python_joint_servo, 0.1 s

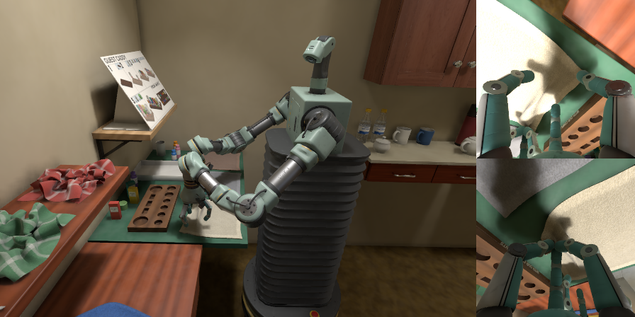R joints 51 -3 -55 77 92 -132 -13, 498 67 851, 0 8 -100, -50 86 7, 1, tips 0 -11 144, 6 4 143, -5 4 142. L joints 45 30 -45 96 105 -139 -23, 500 210 849, 0 -1 -100, 50 87 -1, 76, tips 0 46 147, 40 -23 146, -40 -23 147. Torso joints 410. Base. Camera 350 1054 1511, -2 -90 -43, -100 0 4
right.servo_j([0.898, -0.049, -0.959, 1.341, 1.600, -2.299, -0.224])
right.gripper.move(0.001)
right.move_thumb(0.000, -0.011, 0.144)
right.move_index(0.006, 0.004, 0.143)
right.move_middle(-0.005, 0.004, 0.142)
left.servo_j([0.782, 0.523, -0.780, 1.681, 1.837, -2.419, -0.401])
left.gripper.move(0.076)
left.move_thumb(0.000, 0.046, 0.147)
left.move_index(0.040, -0.023, 0.146)
left.move_middle(-0.040, -0.023, 0.147)
torso.move(0.410)
base.move(0.000, 0.000, 0.000)

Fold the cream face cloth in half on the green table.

right.servo_j([0.883, -0.042, -0.937, 1.344, 1.571, -2.261, -0.270])
right.gripper.move(0.009)
right.move_thumb(0.000, 0.006, 0.134)
right.move_index(-0.014, -0.008, 0.127)
right.move_middle(0.013, -0.007, 0.127)
left.servo_j([0.777, 0.511, -0.774, 1.666, 1.816, -2.413, -0.417])
